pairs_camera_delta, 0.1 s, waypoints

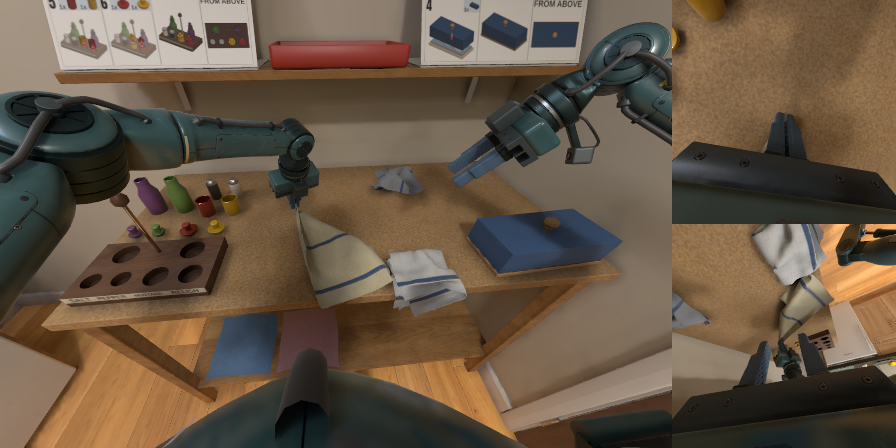R 222 -93 405, -60 50 62, -22 64 -73, 40. L -115 -57 614, -16 52 84, 86 -34 38, 2. Base. Head -6 41. Camera 476, 0 -75 -66

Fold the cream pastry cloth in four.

R: position x=-31 y=+20 z=-8 rotation rx=-1.0 ry=+7.9 rz=+4.1 | L: position x=+2 y=-6 z=+10 rotation rx=+1.0 ry=-0.3 rz=+0.6 grip=-2 | base forward=+0 left=+0 turn_left=+0.0 | head pan=+0.2 tilt=+0.0
